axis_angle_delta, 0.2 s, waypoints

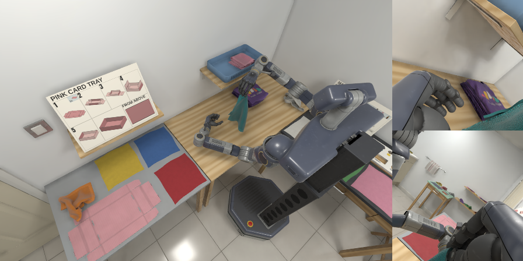R 488 0 372, -22 53 -82, -32 76 57, 0, tips 13 39 126, 21 50 125, 4 50 126, -13 47 122, -28 49 109. L 527 139 186, -16 -97 -21, -99 16 0, 36, tips 15 -21 124, 21 -72 125, 4 -72 125, -13 -73 122, -28 -75 109. Base. Camera -76 751 1225, 48 -33 -81, -55 -84 2

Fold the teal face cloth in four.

right position: 0.0 0.0 0.0; rotation: 0.05 -0.72 -0.70 0.3; gripper: 0.1; thumb: 0.4 2.3 -0.8; index: -0.1 -1.2 -0.5; middle: 0.1 -0.6 -0.3; ring: 0.0 0.0 0.0; little: 0.0 0.0 0.0
left position: 0.0 -3.0 0.0; gripper: 3.1; thumb: 0.0 -0.2 0.0; index: 0.0 0.2 0.0; middle: 0.0 0.2 0.0; ring: 0.0 0.2 0.0; little: 0.0 0.2 0.0
base: 0.0 0.0 0.0
